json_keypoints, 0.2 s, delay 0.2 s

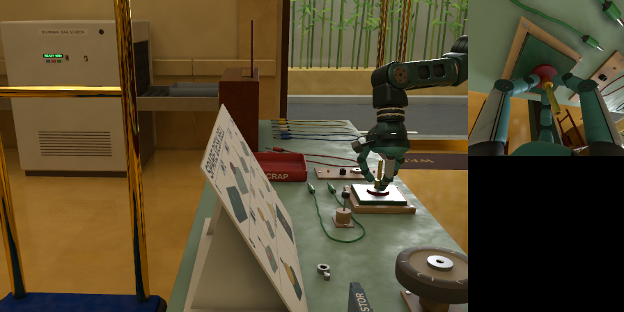R 565 -201 942, -21 -18 -96, -73 -62 28, 27, tips 0 -22 153, 19 11 153, -19 11 153. Base. Camera 1565 261 1323, -69 -66 -29, -69 73 0
{"arm": {"points": [590.9, -178.8, 1056.7, 582.5, -186.4, 934.9, 548.1, -215.5, 948.2], "thumb": [0.0, -21.6, 153.0], "index": [19.3, 11.1, 152.5], "middle": [-18.6, 10.7, 152.8]}, "base": [0.0, 0.0, 0.000]}

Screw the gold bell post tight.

{"arm": {"points": [562.3, -167.5, 1056.9, 562.8, -178.0, 935.0, 564.6, -224.0, 948.4], "thumb": [0.0, -22.1, 153.0], "index": [19.1, 10.8, 152.5], "middle": [-19.4, 10.9, 152.8]}}
